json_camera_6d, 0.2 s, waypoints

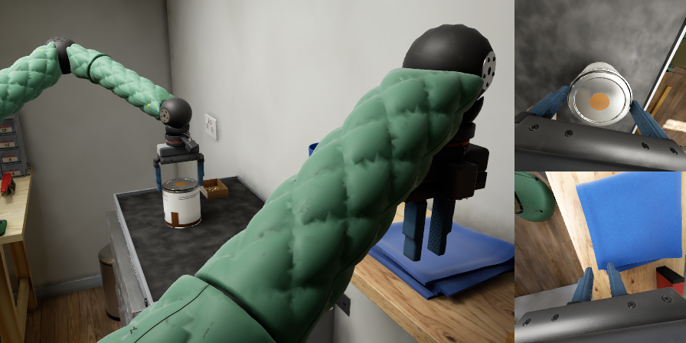R 201 89 527, 1 95 33, 93 -13 34, 26. L -223 37 1278, 0 95 33, -92 13 -37, 110. Camera 1529, -1 -95 -33
{"right": {"position": [0.201, 0.089, 0.527], "rotation": [-0.368, -0.299, 0.881, 0.930, -0.130, 0.344], "gripper": 0.026}, "left": {"position": [-0.223, 0.037, 1.278], "rotation": [0.397, 0.298, -0.868, -0.918, 0.132, -0.374], "gripper": 0.110}}

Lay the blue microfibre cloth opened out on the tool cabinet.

{"right": {"position": [0.200, 0.089, 0.526], "rotation": [-0.371, -0.295, 0.880, 0.929, -0.131, 0.347], "gripper": 0.026}, "left": {"position": [-0.222, 0.045, 1.282], "rotation": [0.397, 0.295, -0.869, -0.918, 0.135, -0.374], "gripper": 0.110}}
